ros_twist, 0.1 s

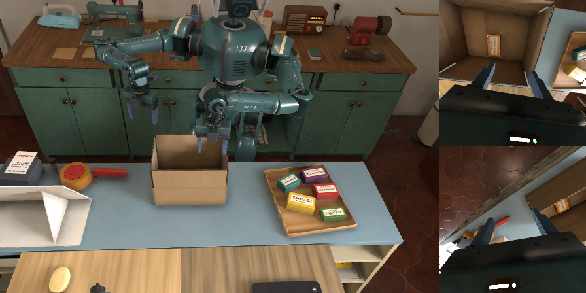R 450 -216 241, 0 0 -100, 1 100 0, 80. L 516 71 232, 1 0 -100, -24 97 0, 72. Base. Camera 1325 285 1056, -70 -16 -69, -28 96 6

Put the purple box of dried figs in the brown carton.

right_twist: {linear: {x: 0.000, y: 0.000, z: 0.000}, angular: {x: 0.00, y: 0.00, z: 0.00}}
right_gripper: {position: 0.080}
left_twist: {linear: {x: -0.119, y: 0.245, z: -0.003}, angular: {x: -0.01, y: -0.04, z: -0.37}}
left_gripper: {position: 0.072}
cmd_vel: {linear: {x: 0.000, y: 0.000}, angular: {z: 0.00}}
